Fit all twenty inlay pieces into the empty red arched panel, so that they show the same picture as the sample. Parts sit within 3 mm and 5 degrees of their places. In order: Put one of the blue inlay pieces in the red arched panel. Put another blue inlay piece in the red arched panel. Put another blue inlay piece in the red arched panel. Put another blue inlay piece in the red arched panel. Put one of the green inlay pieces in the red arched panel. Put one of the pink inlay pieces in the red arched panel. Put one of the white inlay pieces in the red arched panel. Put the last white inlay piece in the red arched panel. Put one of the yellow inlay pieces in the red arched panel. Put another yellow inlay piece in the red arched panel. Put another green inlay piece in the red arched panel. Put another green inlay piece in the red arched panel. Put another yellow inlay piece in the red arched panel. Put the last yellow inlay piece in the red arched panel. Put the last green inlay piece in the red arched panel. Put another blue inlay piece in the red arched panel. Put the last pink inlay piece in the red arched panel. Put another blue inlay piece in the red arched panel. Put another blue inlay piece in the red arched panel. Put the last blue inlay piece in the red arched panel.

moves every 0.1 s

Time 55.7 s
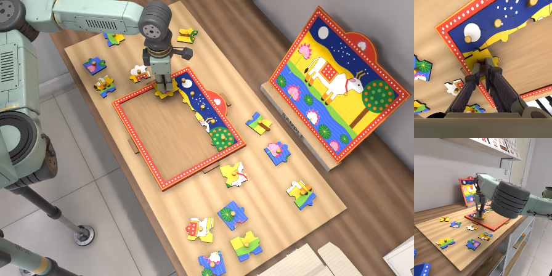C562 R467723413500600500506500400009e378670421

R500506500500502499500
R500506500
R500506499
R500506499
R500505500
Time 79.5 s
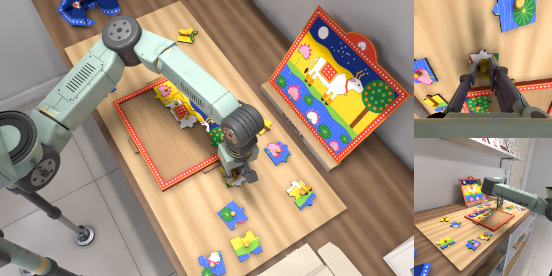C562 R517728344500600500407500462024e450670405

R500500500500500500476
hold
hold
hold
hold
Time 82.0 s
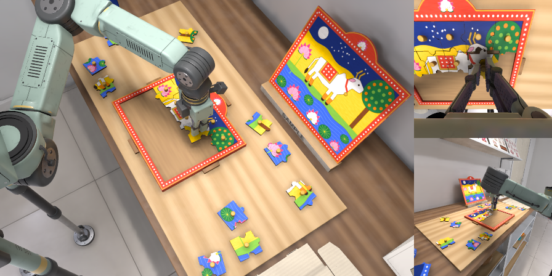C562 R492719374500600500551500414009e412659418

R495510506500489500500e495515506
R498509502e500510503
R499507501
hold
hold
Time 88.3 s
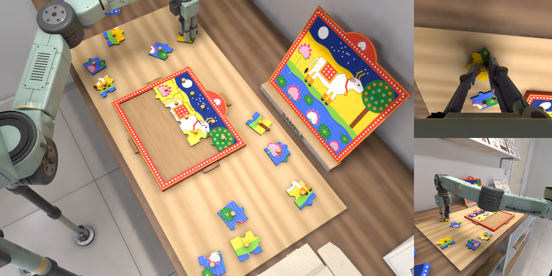C562 R482728471500600500558500419024e405676424

hold
hold
hold
hold
hold
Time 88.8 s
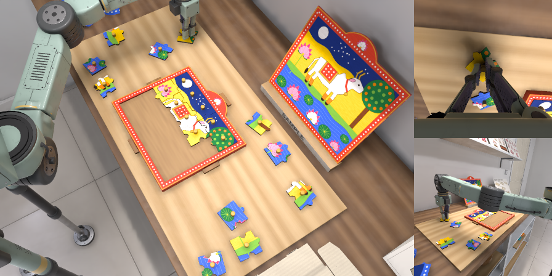C562 R482728471500600500558500419009e405676424

hold
hold
R500495500
R500490500
R500482497500499500500
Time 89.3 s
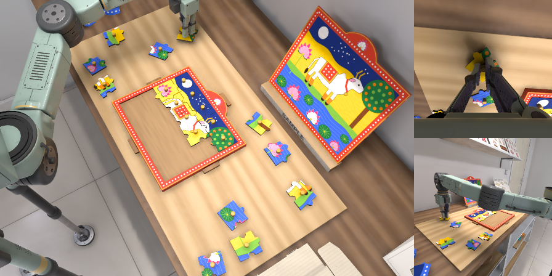C562 R481726471500600500558500419009e405675423

R501479491500498500500
R504480477500496500500
R505486463500493500500
R507492448500490501500e487495500
R508497437499487500500
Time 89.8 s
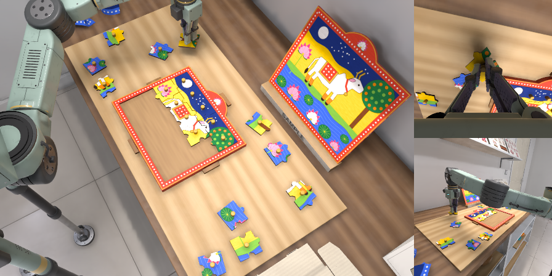C562 R484718452500600501568501426009e400670423

R509500432499486500500
R509501432499486500500
R510500431499486500500
R510500431498486500500
R509500431498486500500
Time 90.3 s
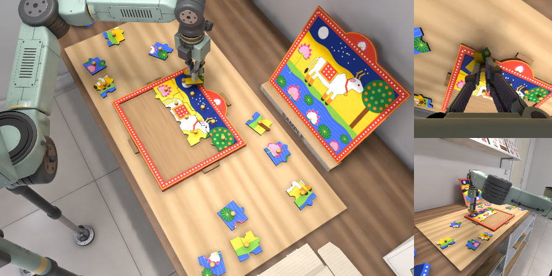C562 R489718417500600501584500446009e399666422

R509500432499487500500
R510500431499487500500
R510500430499486500500
R510500430499486500500
R510500434499487500500e535499493
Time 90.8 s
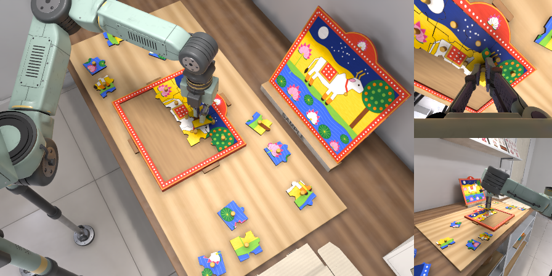C562 R494718381500600501595500467009e410659418

R508502442499488500500e535510496
R507506453499490500500e530508495
R504508470499494500500
R502510483499497500500
R501509494
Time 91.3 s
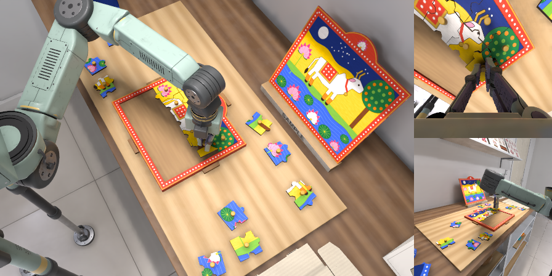C562 R497721364500600500598500479009e423661416

R501507498
hold
R500501500
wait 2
R500501500
R500503500500498500500
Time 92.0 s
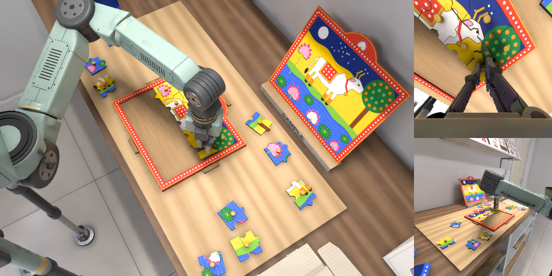C562 R497723363500600500598500480009e423662416

R500505500
R500505500
R500505500
R500505500
R500505500
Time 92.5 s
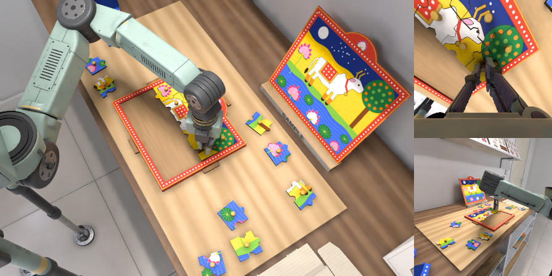C562 R497725363500600500598500481009e424663416

hold
hold
R500501500500500500513
hold
hold
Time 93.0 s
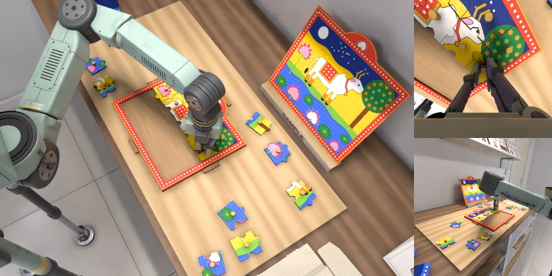C562 R497726363500600500598500481017e424663416

hold
R500499500
R500496500
R501491500500500500528
R501485498
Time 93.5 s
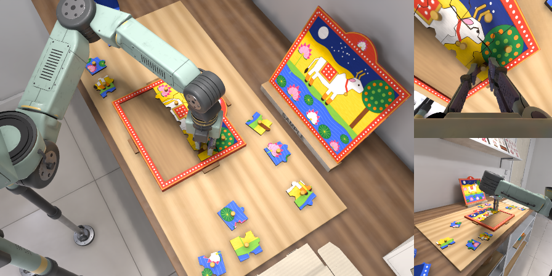C562 R497725363500600500598500481024e424662416

R503482493
R507484481500501500500
R512489468500502500500
R518494455500504500500
R521498447500504500500e549507477
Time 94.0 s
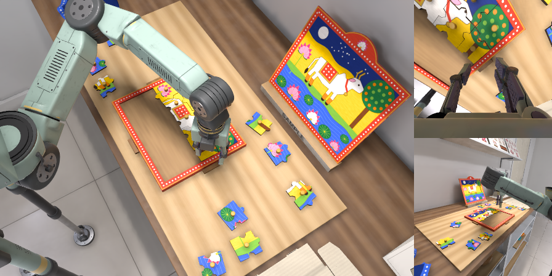C562 R501718354500600500598500479050e434658410

R522500442500504500500e554515473
R521501443500504500500e549510469
R522500442500505500500e545502463
R522500443500505499500e541499460
R522500443500504499500e538500457
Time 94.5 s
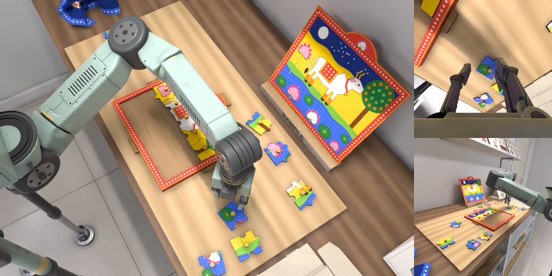C562 R513718324499600500596501471050e459661393

R521500445500504499500
R519500450499504499500
R515500462499503499500
R510500476
R505500488500501499500
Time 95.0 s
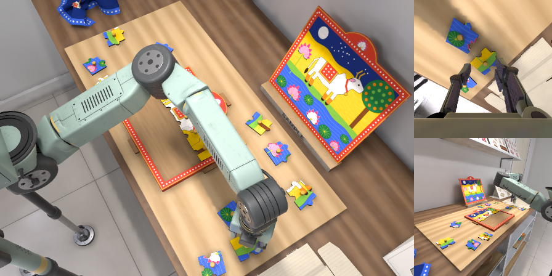C562 R522718298500600500594500465050e473661374

R502500496
hold
hold
hold
hold
R500507500500500500474
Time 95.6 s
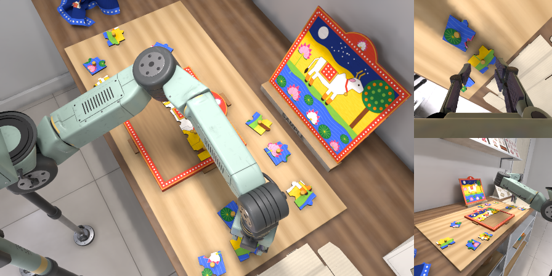C562 R523718297500600500594500465050e473661373

R499516500
R499522499
R500521499
R500516500
R500510500
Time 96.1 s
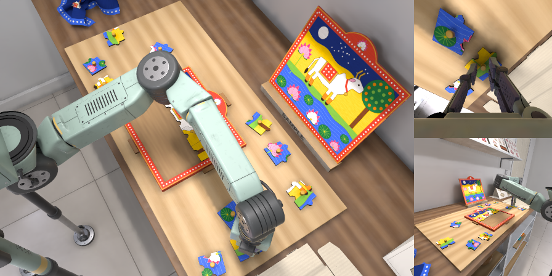C562 R523727297500600500594500465024e474665374

R500505500
R500502500
hold
R500500500500500500476
hold
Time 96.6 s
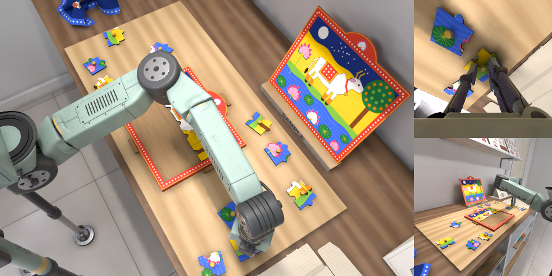C562 R523728297500600500594500465023e474666374

hold
hold
hold
hold
hold
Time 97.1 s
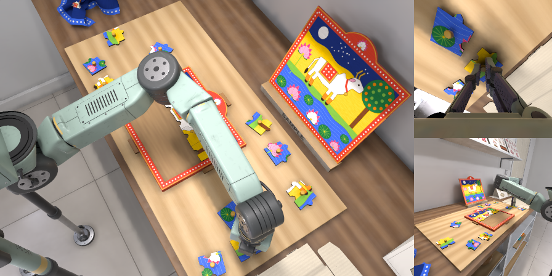C562 R523728297500600500594500465009e474666374

hold
R500495500
R499489501
R498482503500501500500
R495479508500503500500
R488480520500508501500
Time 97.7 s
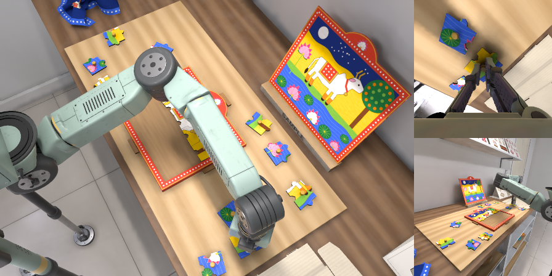C562 R522722299501600500593499463009e473663375

R480485534500514501500
R472492547500519500500e471503546
R465498556500522500500
R462501560500524501500
R462500561500525501500
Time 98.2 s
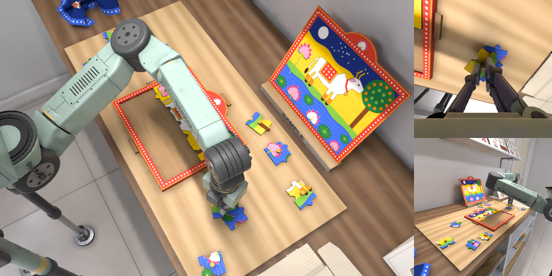C562 R507718323501600500575499434009e456664398

R463500561501525501500e448516546
R463500561501524501500
R463501561501524502500
R462500561501525501500e433506530
R461500562500525501500e427505525
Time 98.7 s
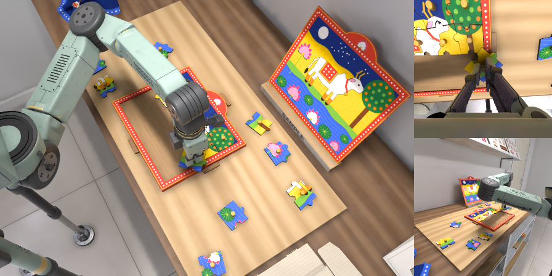C562 R487718354501600500540500408009e424671419

R462500561500525501500e425498516
R462501561500525501500e425502510
R462500561501525501500e426499503
R462500562501525501500e429499497
R463501561501524501500e434496491
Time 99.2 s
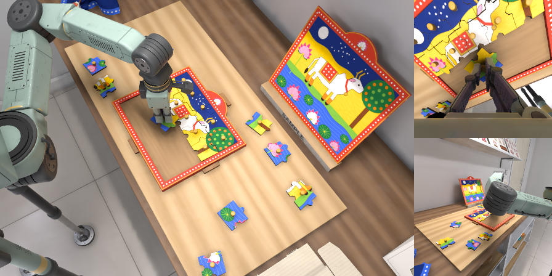C562 R467718386500600500496500400009e386672423

R468503553500521500500e446503490
R475505542500517500500e459495488
R484508526501511500500e475494491
R491509514501505501500
R497509505
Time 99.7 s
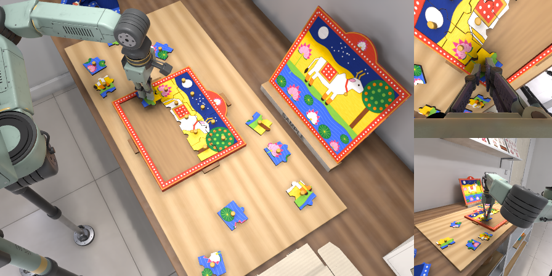C562 R455721404500600500470500404009e366671418

R500507502
hold
hold
R500500500
hold
R500501500500501499500
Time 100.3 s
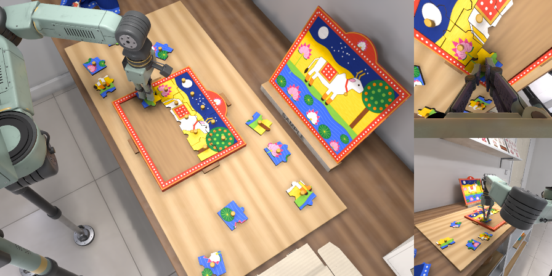C562 R455723405500600500470500404009e366672418

R500502499500502499500
R499504499500502500500
R499505500
R500506500
R500506500
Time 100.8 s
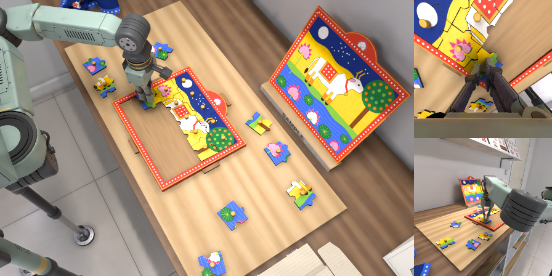C562 R455725404500600500468500405009e366673418

R500505500
R500503500
hold
hold
R500500500500500500513
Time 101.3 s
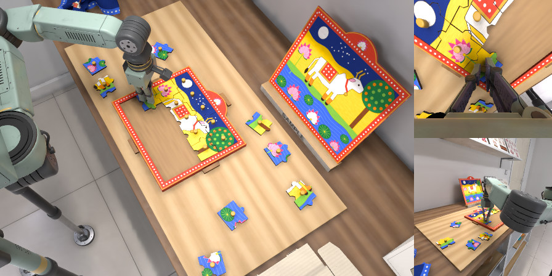C562 R455726405500600500468500405009e366674418

hold
hold
hold
hold
R500496500
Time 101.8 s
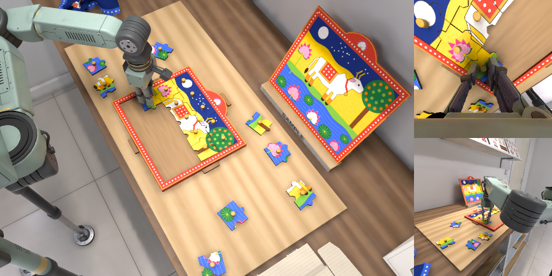C562 R455726404500600500468500405022e366674418

R500491500500500500528
R497486501
R491483504
R477484510
R463488516
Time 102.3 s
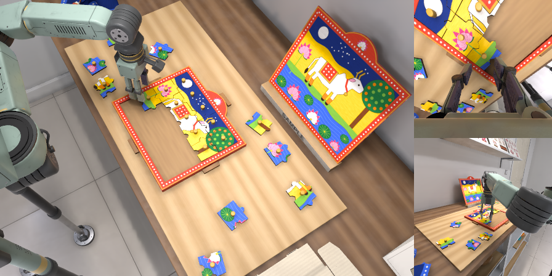C562 R451719406500600500468500405046e362672416

R448494521e446494470
R441498524e442496463
R443500523e450501464
R454500519e462495467
R470501513e476489475
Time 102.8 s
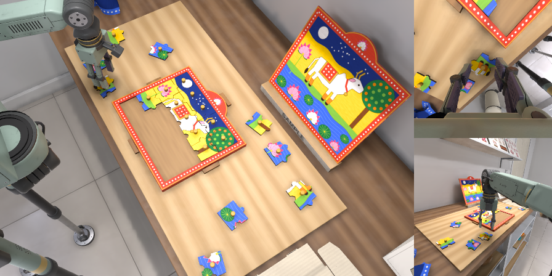C562 R422718418500600500468500405050e336671399

R485500506
R495500503
hold
R500500500
hold
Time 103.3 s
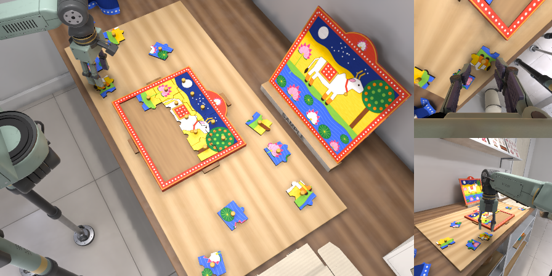C562 R419718419500600500468500405050e333669396

R500501500500500500474
R500508500
R500516500
R500521500
R500521499
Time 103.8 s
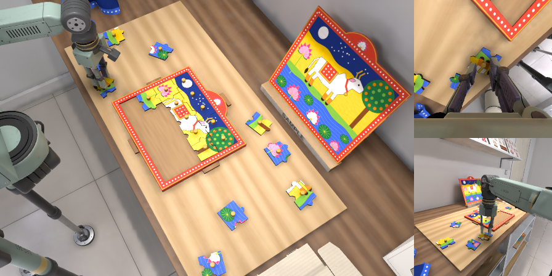C562 R419724419500600500468500405024e332672396

R500516499
R500510500
R500505500
hold
R500500500
R500500500500500500476
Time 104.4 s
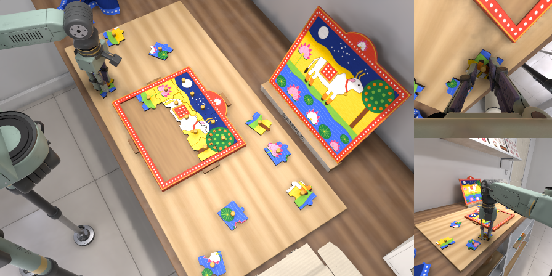C562 R420728419500600500468500405024e332674396

hold
R500500500
hold
hold
hold
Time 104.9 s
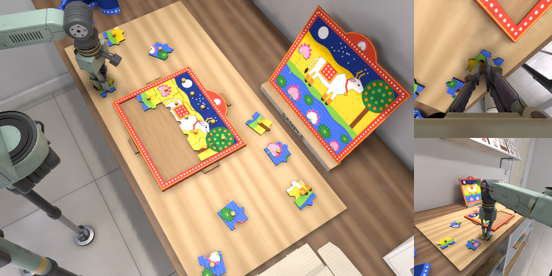C562 R420728419500600500468500405009e332674396

hold
hold
R500495500
R500489500500501500500
R502482499500503500500
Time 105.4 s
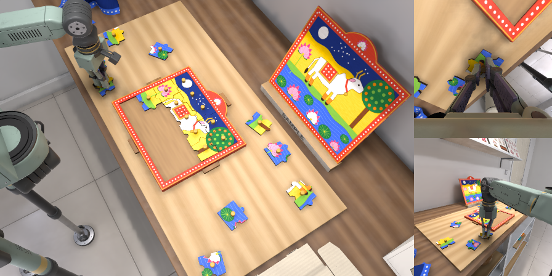C562 R420725419500600500467500406009e332673396

R505479497500506500500
R513481492500514500500
R521486487500523500500
R530492482500533500500
R536497479500539500500
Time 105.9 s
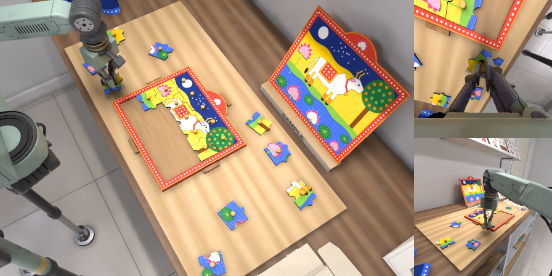C562 R428718414500600500439500421009e339671402

R538500477499542500500
R539501477499543500500
R538501477500542500500
R539500477500543500500e542493520
R539500477500543499500e542485514
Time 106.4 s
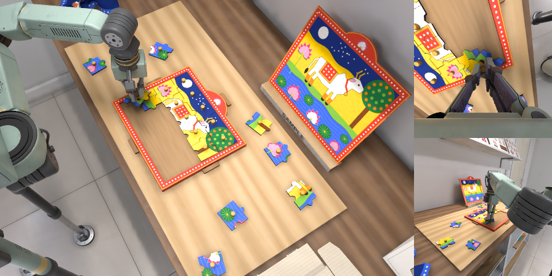C562 R450718401499600500400499493009e360672416

R536500478500541499500e541493513
R532502480500536499500e539504513
R526505484499529500500e534506510
R517508490499519500500
R509510495500510499500
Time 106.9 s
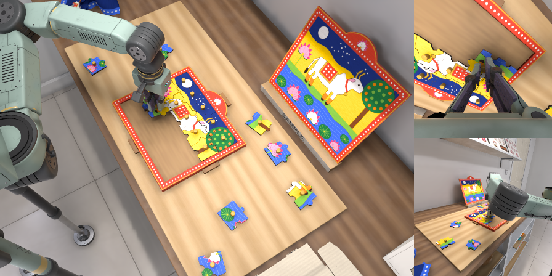C562 R464720393499600500410499544009e379671421

R503509498
R501507499
hold
hold
hold
R499501500
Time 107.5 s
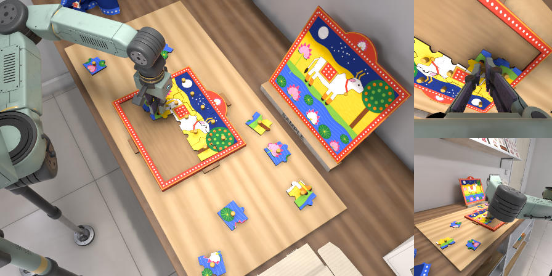C562 R464723392500600500411500545009e379673422

R499503501
R500505501
R500506500
R500506500
R500506500
